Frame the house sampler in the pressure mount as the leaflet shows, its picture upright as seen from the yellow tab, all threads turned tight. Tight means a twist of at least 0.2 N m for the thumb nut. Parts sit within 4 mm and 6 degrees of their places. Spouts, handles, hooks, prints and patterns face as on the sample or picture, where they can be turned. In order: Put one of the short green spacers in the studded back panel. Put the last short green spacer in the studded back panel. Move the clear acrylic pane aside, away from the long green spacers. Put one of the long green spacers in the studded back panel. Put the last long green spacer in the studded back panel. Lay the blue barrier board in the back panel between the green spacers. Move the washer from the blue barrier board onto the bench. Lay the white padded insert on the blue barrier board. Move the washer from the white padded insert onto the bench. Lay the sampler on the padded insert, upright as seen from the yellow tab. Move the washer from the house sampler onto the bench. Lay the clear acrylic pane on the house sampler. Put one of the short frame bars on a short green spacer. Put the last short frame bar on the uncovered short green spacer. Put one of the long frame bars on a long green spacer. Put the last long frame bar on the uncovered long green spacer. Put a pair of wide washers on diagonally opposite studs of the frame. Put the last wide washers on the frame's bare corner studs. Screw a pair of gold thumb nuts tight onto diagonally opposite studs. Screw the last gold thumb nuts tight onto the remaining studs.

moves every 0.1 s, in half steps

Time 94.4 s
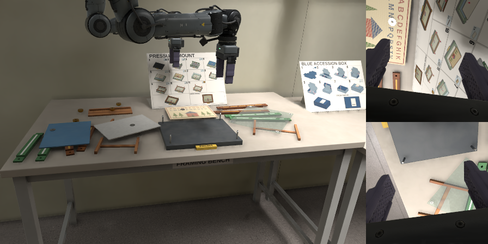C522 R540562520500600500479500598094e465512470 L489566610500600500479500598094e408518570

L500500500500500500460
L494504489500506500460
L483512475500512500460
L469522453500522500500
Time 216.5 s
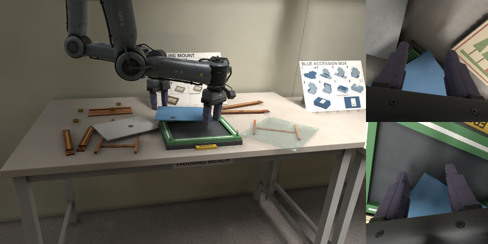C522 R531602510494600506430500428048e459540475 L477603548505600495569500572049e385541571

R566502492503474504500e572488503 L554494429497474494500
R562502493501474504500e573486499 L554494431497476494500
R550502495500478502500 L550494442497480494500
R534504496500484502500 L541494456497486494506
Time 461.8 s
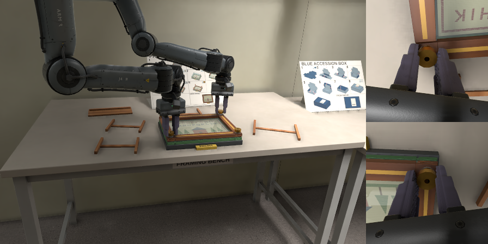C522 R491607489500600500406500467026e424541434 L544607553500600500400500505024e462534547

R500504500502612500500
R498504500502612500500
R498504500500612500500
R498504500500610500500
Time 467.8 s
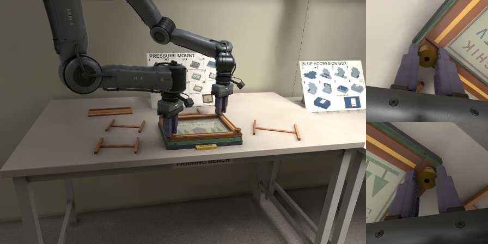C522 R491607489500600500445500416026e434541434 L544607553500600500425499433024e477523584

R500502500500548500500
R500502500500590500500
R500502500500606500500
R500502500500610502500
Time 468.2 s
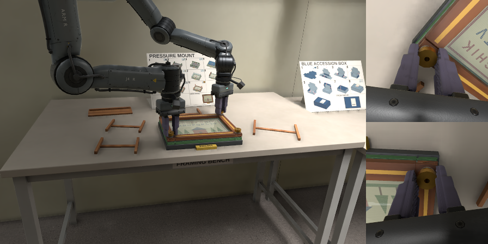C522 R491607489500600500406500467026e428541434 L544607553500600499425499433024e477523584

R500502500500612502500
R498502500500612500500
R498502500500610500500
R498502500500610500500
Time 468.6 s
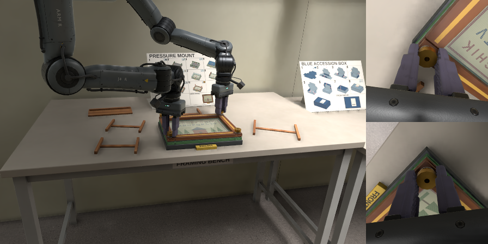C522 R491607489500600500413500549026e423541434 L544607553500600500425499433024e477523584

R498502500500612500500
R498502500500612500500
R498502500500610500500
R498502500502612500500
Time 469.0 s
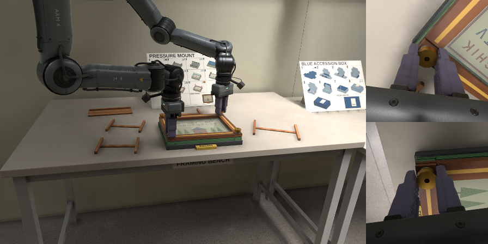C522 R491608489500600500479500598026e420541433 L544607553500600499425499433024e477523584

R498502500500612500500
R498502500500610500500
R498502500500610500500
R498502500500610500500
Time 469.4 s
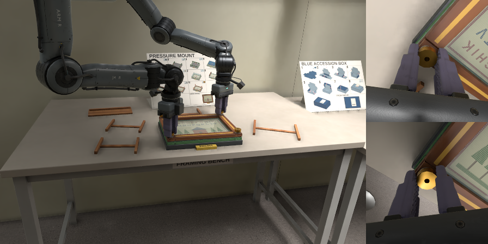C522 R491608489500600500559500581026e420541434 L544607553500600499425499433024e477523584

R498502500500612500500
R498502500500612500500
R498502502502610500500
R498502502502610500500
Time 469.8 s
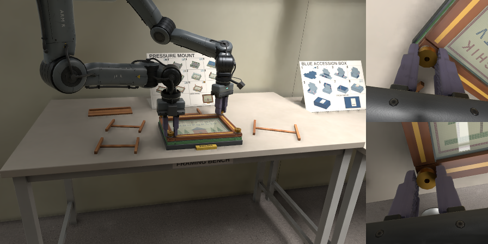C522 R491608489500600500600500509026e421541437 L544607553500600499425499433024e477523584

R498502502500610500500
R500502502500610500500
R500502502500612500500
R500502502502612500500
